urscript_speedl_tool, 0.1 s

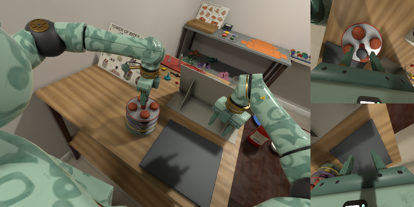R 323 430 337, 0 100 0, 64 0 -77, 52. L 24 418 447, 0 100 1, 26 -1 97, 48. Base. Camera 605, 11 70 71, 99 -16 0

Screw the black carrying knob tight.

speedl(in_tool([0.000, 0.000, 0.000, 0.00, 0.00, 0.00]), a=5) # right
rq_move(134) # right
speedl(in_tool([0.000, 0.000, 0.000, 0.01, -0.03, -2.03]), a=5) # left
rq_move(144) # left
set_base([0.000, 0.000, 0.00])
